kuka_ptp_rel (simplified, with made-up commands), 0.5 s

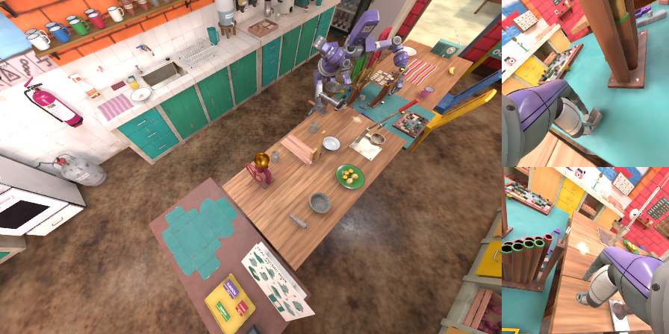R joints 7 135 33 132 82 -43 70, 469 -154 988, 0 0 -100, 98 20 0, 14, tips 15 26 124, 15 68 125, 6 44 74, -10 40 66. L joints 87 99 -80 95 115 -30 -33, 422 516 794, 0 0 -100, -97 23 0, 9, tips 15 -30 124, 15 -64 125, 7 -44 68, -10 -41 61. Torso joints 332. Base. Camera 1729 -1250 2131, -46 4 -89, 17 98 -5

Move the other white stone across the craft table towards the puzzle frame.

R: PTP_REL {A1 0.06, A2 -0.07, A3 -0.03, A4 0.06, A5 -0.02, A6 -0.02, A7 -0.01}
L: PTP_REL {A1 0.49, A2 2.74, A3 3.39, A4 2.64, A5 -1.96, A6 -3.35, A7 3.61}
L: GRIP(10.9)
L: SET_thumb({thumb_x -0.3, thumb_y 3.5, thumb_z 0.0})
L: SET_index({index_x -1.0, index_y -4.0, index_z 0.1})
L: SET_middle({middle_x 0.1, middle_y 0.2, middle_z 5.7})
L: SET_ring({ring_x 0.0, ring_y 0.5, ring_z 2.2})
